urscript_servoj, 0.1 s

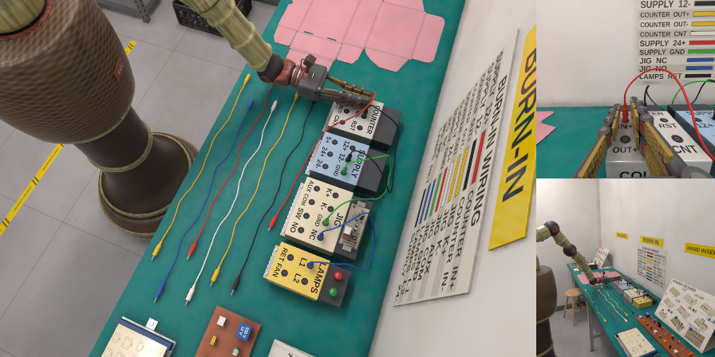R joints -9 67 65 20 -152 63 -14, 871 16 79, 96 -27 -3, -27 -96 3, 19. Torso joints 400. Base. Camera 711 -587 895, -8 38 -92, 99 11 -5
servoj([-0.1581, 1.1728, 1.1281, 0.3495, -2.6491, 1.1027, -0.2484])
rq_move(218)
set_torso([0.400])
set_base([0.000, 0.000, 0.0000])

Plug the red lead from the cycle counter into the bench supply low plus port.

servoj([-0.1733, 1.0784, 1.2072, 0.4012, -2.6417, 1.1396, -0.2304])
set_base([0.000, 0.000, 0.0001])
